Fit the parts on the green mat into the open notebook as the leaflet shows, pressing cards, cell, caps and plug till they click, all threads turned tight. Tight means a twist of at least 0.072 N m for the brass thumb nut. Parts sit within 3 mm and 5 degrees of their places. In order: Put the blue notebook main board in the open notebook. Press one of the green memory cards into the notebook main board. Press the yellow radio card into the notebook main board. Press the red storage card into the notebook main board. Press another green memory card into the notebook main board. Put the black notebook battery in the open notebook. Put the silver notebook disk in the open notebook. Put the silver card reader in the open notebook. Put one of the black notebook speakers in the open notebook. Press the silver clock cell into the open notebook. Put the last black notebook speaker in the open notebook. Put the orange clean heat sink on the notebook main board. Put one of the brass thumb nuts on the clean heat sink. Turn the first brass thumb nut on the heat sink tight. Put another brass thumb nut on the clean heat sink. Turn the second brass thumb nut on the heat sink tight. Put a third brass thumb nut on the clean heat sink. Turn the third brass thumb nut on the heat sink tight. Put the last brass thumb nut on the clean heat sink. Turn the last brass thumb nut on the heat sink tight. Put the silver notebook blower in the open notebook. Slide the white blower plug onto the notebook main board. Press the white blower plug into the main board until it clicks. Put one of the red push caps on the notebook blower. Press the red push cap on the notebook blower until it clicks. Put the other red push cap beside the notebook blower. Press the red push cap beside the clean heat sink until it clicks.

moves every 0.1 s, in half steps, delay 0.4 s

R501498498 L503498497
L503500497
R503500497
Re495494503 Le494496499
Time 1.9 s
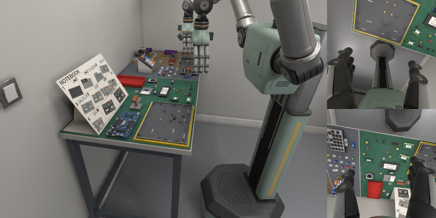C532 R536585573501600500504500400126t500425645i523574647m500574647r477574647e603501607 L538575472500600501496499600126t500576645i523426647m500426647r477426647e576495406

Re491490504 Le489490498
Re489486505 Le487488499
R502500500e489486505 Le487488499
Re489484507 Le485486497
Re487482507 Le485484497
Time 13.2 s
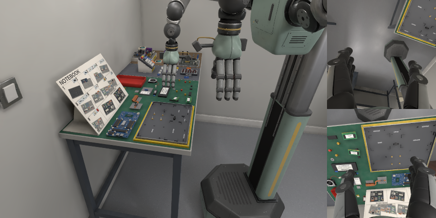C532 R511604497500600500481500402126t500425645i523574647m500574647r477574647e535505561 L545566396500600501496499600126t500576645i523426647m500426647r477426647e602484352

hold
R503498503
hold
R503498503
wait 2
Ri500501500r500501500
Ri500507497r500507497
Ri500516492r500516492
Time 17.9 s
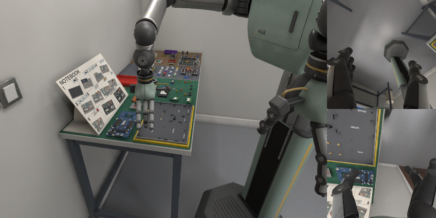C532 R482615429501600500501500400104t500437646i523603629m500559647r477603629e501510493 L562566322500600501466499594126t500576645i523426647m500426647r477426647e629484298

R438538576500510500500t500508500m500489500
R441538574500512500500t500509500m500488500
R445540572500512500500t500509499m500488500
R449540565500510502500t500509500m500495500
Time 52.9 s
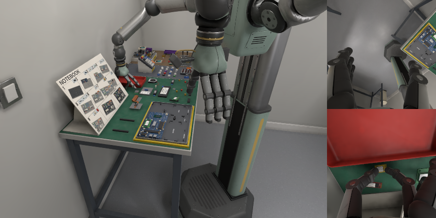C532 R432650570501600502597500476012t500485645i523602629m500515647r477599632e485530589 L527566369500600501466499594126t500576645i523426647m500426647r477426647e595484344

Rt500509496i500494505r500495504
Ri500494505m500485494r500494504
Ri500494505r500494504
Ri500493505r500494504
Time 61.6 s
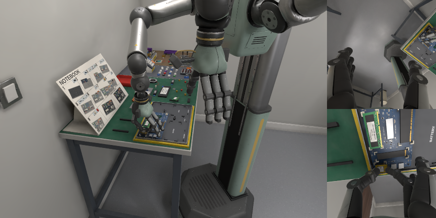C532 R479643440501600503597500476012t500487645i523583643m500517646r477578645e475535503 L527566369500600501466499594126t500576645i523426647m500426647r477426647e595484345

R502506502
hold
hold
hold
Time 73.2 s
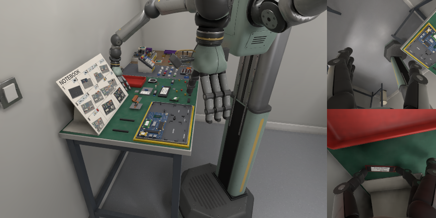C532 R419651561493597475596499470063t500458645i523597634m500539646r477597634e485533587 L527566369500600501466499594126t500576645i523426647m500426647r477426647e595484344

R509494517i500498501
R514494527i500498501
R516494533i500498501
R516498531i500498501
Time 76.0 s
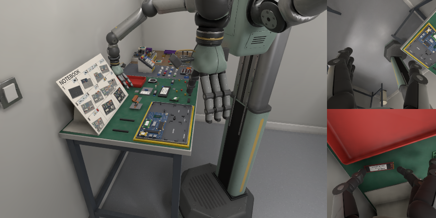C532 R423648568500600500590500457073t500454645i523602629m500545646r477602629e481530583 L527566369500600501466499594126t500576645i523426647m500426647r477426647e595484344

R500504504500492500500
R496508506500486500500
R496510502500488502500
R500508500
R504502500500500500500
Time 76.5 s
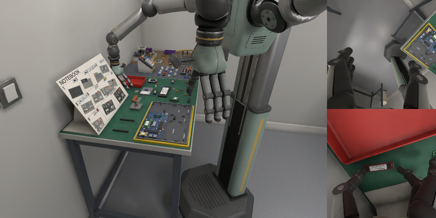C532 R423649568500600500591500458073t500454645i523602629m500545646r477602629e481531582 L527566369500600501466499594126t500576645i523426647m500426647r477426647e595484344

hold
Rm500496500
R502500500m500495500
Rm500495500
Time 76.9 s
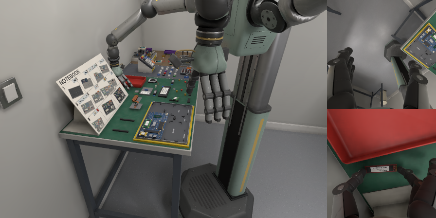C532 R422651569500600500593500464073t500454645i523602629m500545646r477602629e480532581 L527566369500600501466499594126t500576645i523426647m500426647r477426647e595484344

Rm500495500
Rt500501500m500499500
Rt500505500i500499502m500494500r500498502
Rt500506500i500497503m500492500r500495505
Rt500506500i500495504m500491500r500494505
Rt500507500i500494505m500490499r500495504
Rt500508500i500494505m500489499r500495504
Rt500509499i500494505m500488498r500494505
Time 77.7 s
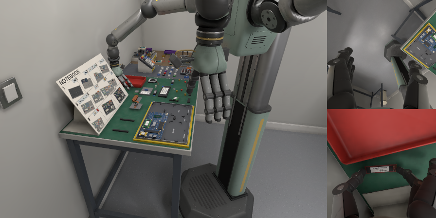C532 R422651569500600500593500464069t500454645i523602629m500541646r477602630e480532581 L527566369500600501466499594126t500576645i523426647m500426647r477426647e595484344

Rt500508499i500493505m500489498r500493505
Ri500493504
R502496500i500493504
R502484500i500493504r500496502e500486502
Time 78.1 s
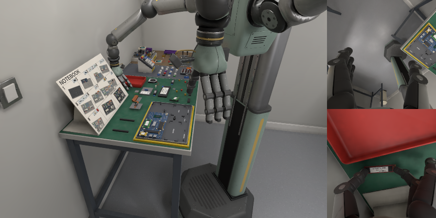C532 R422650569500600500593500464058t500459645i523596635m500535646r477596635e480532581 L527566369500600501466499594126t500576645i523426647m500426647r477426647e595484344

R502472500i500493504r500495503e500478506
R504464502i500493504r500495503
R504462502i500494503r500495503
R502464500
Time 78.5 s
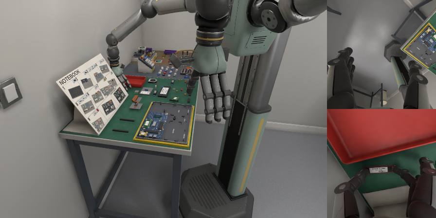C532 R422650569500600500593500464057t500460645i523587640m500535646r477589640e480530581 L527566369500600501466499594126t500576645i523426647m500426647r477426647e595484345

R509468509
R518476523
R524482534
R526484536
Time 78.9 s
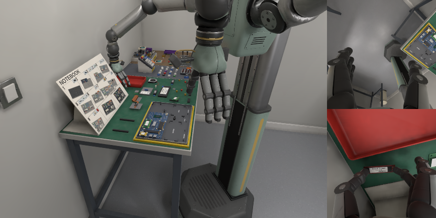C532 R422643569500600500593500464057t500460645i523580644m500535646r477583643e482526585 L527566369500600501466499594126t500576645i523426647m500426647r477426647e595484345

R539486545
R558492558
R572498535
R574500479500498500500
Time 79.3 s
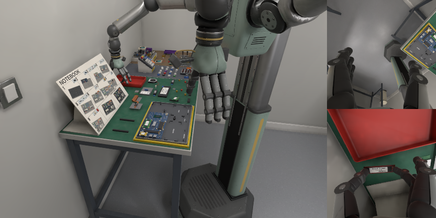C532 R426638574500600500593500464057t500460645i523579645m500535646r477582644e486523591 L527566369500600501466499594126t500576645i523426647m500426647r477426647e595484345

R565498430500496500500
R557498408e496494498
R553498403500496500500
R551498405
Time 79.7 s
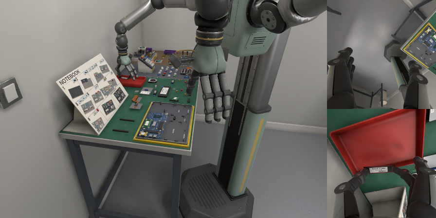C532 R438637582500600500593500464057t500460645i523579645m500535646r477582644e497521602 L527565369500600501466499594126t500576645i523426647m500426647r477426647e595484345

R555500408500498498500
R554498410500498498500
R555498408498496500500
R555500406e461506457
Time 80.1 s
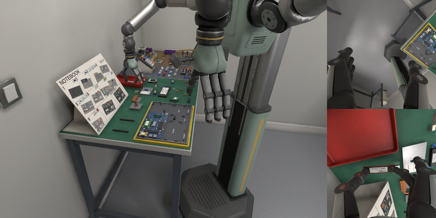C532 R450637563500600500594500467057t500460645i523579645m500535646r477582644e496521602 L527566369500600501466499594126t500576645i523426647m500426647r477426647e595484345

R551498405500498500500e455504451
R550498409500496500500e454508441
R553500407
R551498407
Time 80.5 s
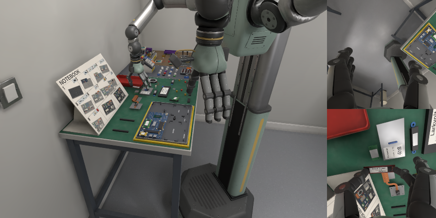C532 R463637542500600500595500468057t500460645i523579645m500535646r477582644e489522595 L527566369500600501466499594126t500576645i523426647m500426647r477426647e595484345

R549498405500498500500
R543498401500496500500
R537500400498496498500e459512397
R531500400498496500500e465508395
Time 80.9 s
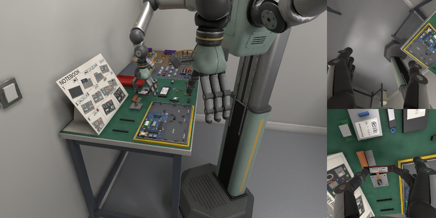C532 R474637521500600500595500470057t500460645i523579645m500535646r477582644e479525581 L527566369500600501466499594126t500576645i523426647m500426647r477426647e595484345

R525498399500494500500e473514394
R521498395e482518388
R517498397500496500500e490516391
R513498397500494500500e495510393
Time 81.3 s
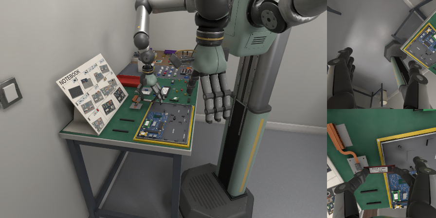C532 R482637500500600500596499473057t500460645i523579645m500535646r477582644e470528560 L527566369500600501466499594126t500576645i523426647m500426647r477426647e595484345

R509498396498494500500
R507498398498496500500
R507500402500496500500
R508504412500494500500
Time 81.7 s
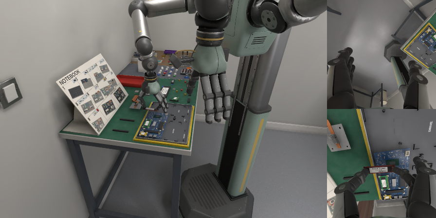C532 R487637476501600500597500476057t500460645i523579645m500535646r477582644e468531535 L527566369500600501466499594126t500576645i523426647m500426647r477426647e595484345

R507514432
R504528464
R501528490
R500514500
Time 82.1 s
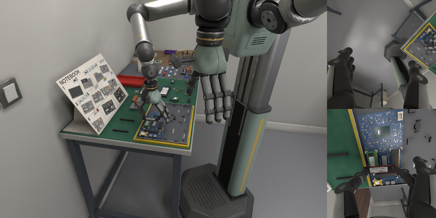C532 R488637453501600501598499480057t500460645i523579645m500535646r477582644e471533515 L527566369500600501466499594126t500576645i523426647m500426647r477426647e595484345

hold
hold
R502498502
hold
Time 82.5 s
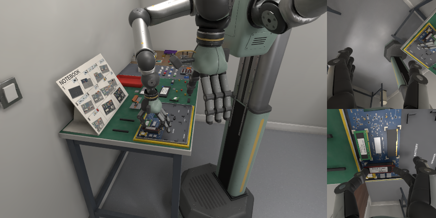C532 R489643446501600501598499481057t500460645i523579645m500535646r477582644e473537509 L527566369500600501466499594126t500576645i523426647m500426647r477426647e595484345

hold
hold
hold
hold
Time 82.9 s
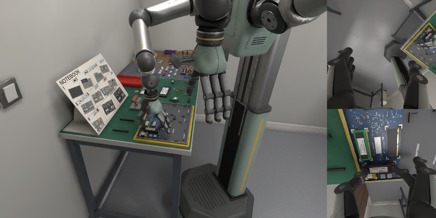C532 R489643446501600500598499481057t500460645i523579645m500535646r477582644e473537509 L527566369500600501466499594126t500576645i523426647m500426647r477426647e595484345

hold
R502500504
hold
R500498504
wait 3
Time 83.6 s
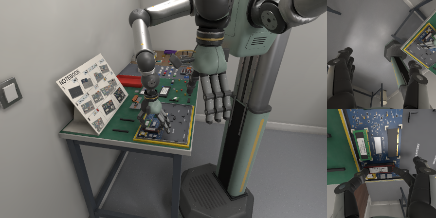C532 R489643446501600500598499481057t500460645i523579645m500535646r477582644e473537510 L527566369500600501466499594126t500576645i523426647m500426647r477426647e595484345

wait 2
R506504504500500502500
R508508505502498502500
R508508503
R504508502
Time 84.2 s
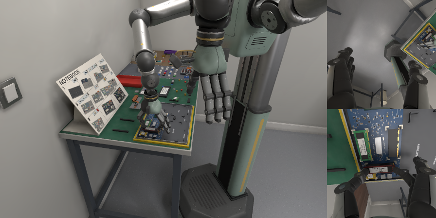C532 R488643446501600500598499481057t500460645i523579645m500535646r477582644e473537510 L527566369500600501466499594126t500576645i523426647m500426647r477426647e595484345

R502506502
R502506502
hold
hold
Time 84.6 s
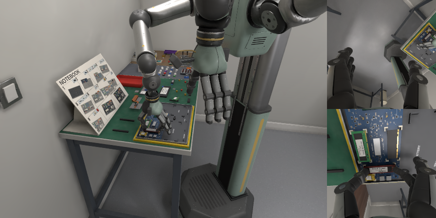C532 R489645446500600501598500482057t500460645i523579645m500535646r477582644e474538509 L527566369500600501466499594126t500576645i523426647m500426647r477426647e595484345

hold
hold
hold
hold
R502508504
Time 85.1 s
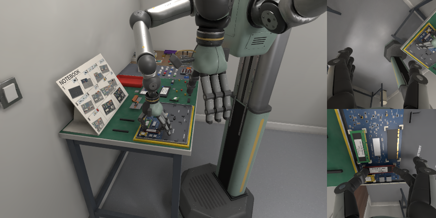C532 R489645446500600501598500482057t500459645i523579645m500535646r477582644e474538509 L527566369500600501466499594126t500576645i523426647m500426647r477426647e595484345

R502516504
R500524504
R500530504
R500528504
R500524504
R500512504e500498500
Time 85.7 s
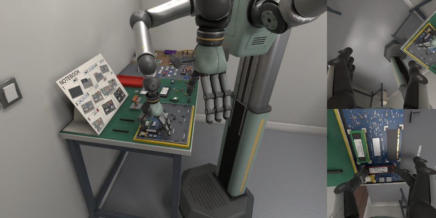C532 R489646446500600501598501482058t500459645i523579645m500535645r477582644e474539508 L528566369500600501466499594126t500576645i523426647m500426647r477426647e595484345

R500500504
R500498504
R502498504
hold
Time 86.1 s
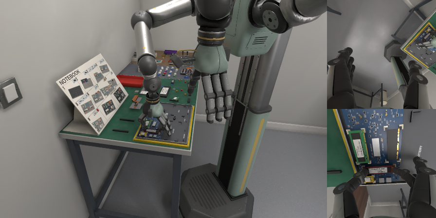C532 R490646446500600501598501482058t500458644i523579645m500534644r477582644e474538508 L528566369500600501466499594126t500576645i523426647m500426647r477426647e594484345

hold
hold
hold
hold
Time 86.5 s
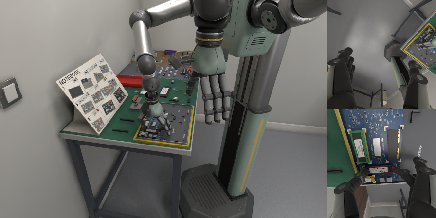C532 R489646446500600501598500482058t500460645i523579645m500535645r477582644e474538508 L527566369500600501466499594126t500576645i523426647m500426647r477426647e595484345

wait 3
Rt500507499i500501499m500491499r500502499
Rt500502500i500511494m500498501r500510494
Rt500497500i500520488m500506501r500512492
Rt500495500m500509501r500517488
Rt500494500i500513491m500511501r500513490
Rt500494500i500507494m500510500r500509492
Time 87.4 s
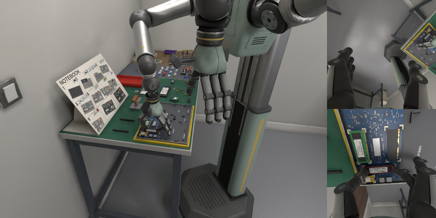C532 R489646446500600501598500482058t500459645i523579644m500535646r477583643e474538508 L527566369500600501466499594126t500576645i523426647m500426647r477426647e595484345

Rt500494500m500503500
Ri500504497r500502498
R500488504t500495500r500504496
R500468502t500495500m500499500r500504496
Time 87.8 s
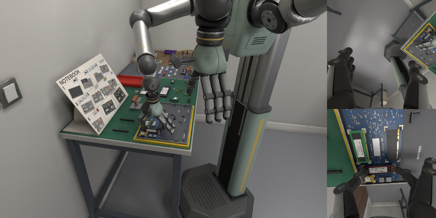C532 R490646446500600501598500482068t500457645i523599633m500543647r477600631e474538508 L527566369500600501466499594126t500576645i523426647m500426647r477426647e595484345

R500452502t500498500
R502450502t500501500m500499500r500504496
R504464502t500502500r500504496
R502482502
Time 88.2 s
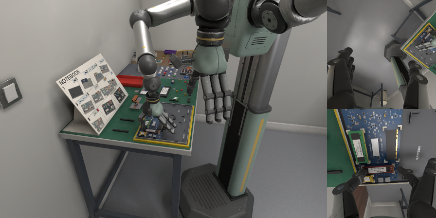C532 R489644447500600501598501482074t500453645i523602630m500545647r477600632e473536509 L527566369500600501466499594126t500576645i523426647m500426647r477426647e595484345

Rt500502500
hold
hold
B497502497
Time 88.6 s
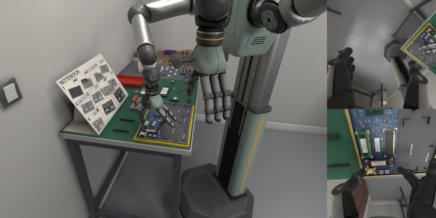C532 R489635446500600501598500482074t500453645i523603629m500544647r477599632e472532510 L527566369500600501466499594126t500576645i523426647m500426647r477426647e595484345

B488510488
B476520476
B466529466
B460533462
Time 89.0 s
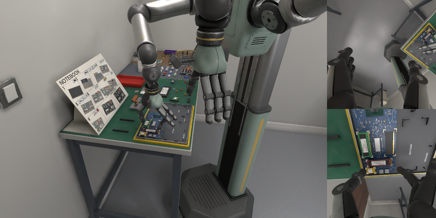C532 R489635446500600501598500482072t500454645i523603629m500544647r477599632e473532510 L527566369500600501466499594126t500576645i523426647m500426647r477426647e595484344

B461533463
B467528467
B477519476
B489509489
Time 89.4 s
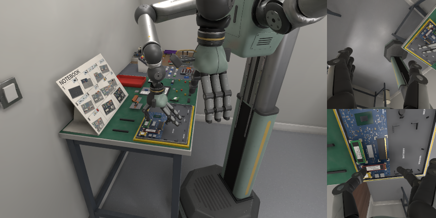C532 R500635450500600501597500474072t500454645i523603629m500544647r477599632e491532514 L531566369500600501474499597126t500576645i523426647m500426647r477426647e599484338

hold
hold
hold
hold
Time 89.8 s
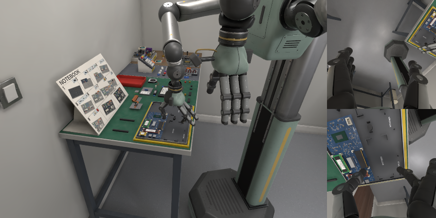C532 R514635450499600501594501466072t500454645i523603629m500544647r477599632e507532517 L539566367500600501483498598126t500576645i523426647m500426647r477426647e599483333

hold
hold
hold
hold
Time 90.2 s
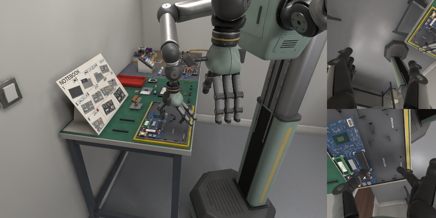C532 R512636452500600501594500466072t500454645i523603629m500544647r477599632e506532516 L536566369501600501483499598126t500576645i523426647m500426647r477426647e600484333

hold
R503498532498500500500t500501500m500499500r500503497
R510498559496500502500t500504500m500496500
R510498585494498503500t500508500m500492500
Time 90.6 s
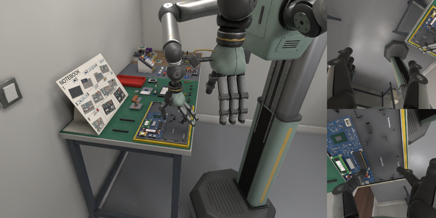C532 R513635451500600501594501466072t500454645i523603629m500544647r477599632e507532516 L538566368500600501483499598126t500576645i523426647m500426647r477426647e600484333

R510498605494498501500t500511500m500489500
R511498611494500501500t500512500m500488500r500504496
R511500609494500503500t500512500m500488500e518490617
R511500607494498503500t500501500m500498500e528488616
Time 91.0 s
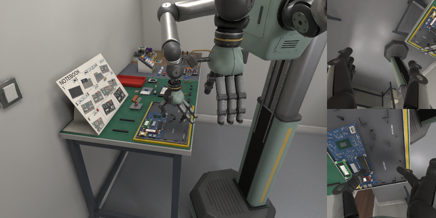C532 R514635459499600499594501466069t500456645i523603629m500542647r477599633e506531529 L538566368500600501483499598126t500576645i523426647m500426647r477426647e600484333

R511500609494498501500t500505499i500497502m500493498r500503497e540490625
R513500613492498501500t500502500i500499500m500498500r500504496e555488627
R513500613492498503500t500505500i500501500m500496500
R511498609494500503500
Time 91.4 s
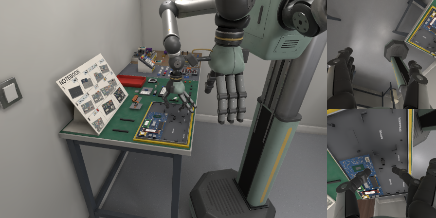C532 R516635483498600495594500467044t500468645i523603629m500529647r477598633e510530556 L538566368500600501483499598126t500576645i523426647m500426647r477426647e600484333

R511500609494500501500i500501500m500496500
R511502607494498501500t500501500m500499500
R510504603494498501500t500501500m500498500
R510518577496500502500t500501500m500501500e570492553
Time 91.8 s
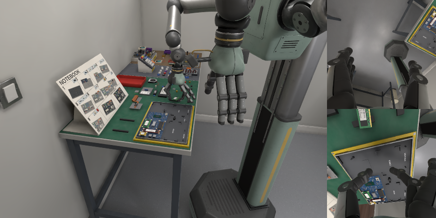C532 R518635507496599489595500468038t500471645i523602629m500526646r477598634e524527584 L538566368500600501483499598126t500576645i523426647m500426647r477426647e600484333

R507534552
R503542526500500500500
R501542508
R500526502
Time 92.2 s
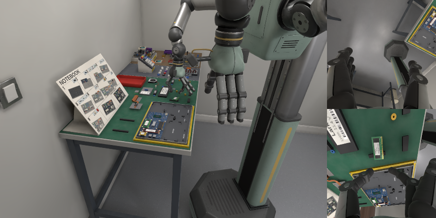C532 R520636529496599484595499468034t500472645i523603629m500524646r477598634e544525602 L538566369500600501483499598126t500576645i523426647m500426647r477426647e600484333

hold
R504498500
hold
hold
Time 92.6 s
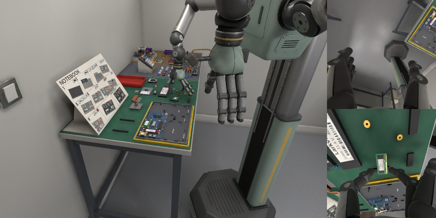C532 R520645534496599484595499468034t500473645i523602630m500525646r477598634e545527602 L537566368500600501483499598126t500576645i523426647m500426647r477426647e600484333

hold
R500500498
R502500496
hold
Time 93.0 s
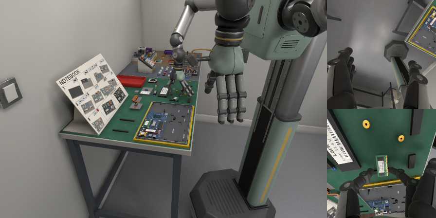C532 R520645534496599484595499468034t500473645i523602630m500525646r477598634e545527602 L538566368500600501483499598126t500576645i523426647m500426647r477426647e600484333

hold
hold
hold
hold
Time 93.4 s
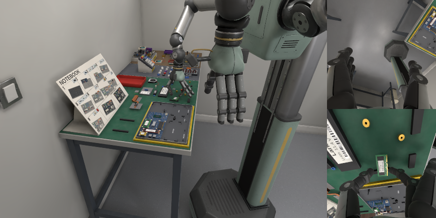C532 R520645534496599484595499468034t500473645i523602630m500525646r477598634e544528601 L537566368500600501483499598126t500576645i523426647m500426647r477426647e600484333

hold
R504510498500500498500
R505520493
R506518495500500498500
R504510498
R502504498
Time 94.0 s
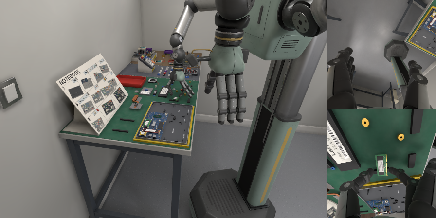C532 R520646533496599484595498468034t500473645i523602630m500525646r477598634e543528601 L538566368500600501483499598126t500576645i523426647m500426647r477426647e600484333

hold
hold
R502500502t500501500m500499500
Rt500504500m500495500
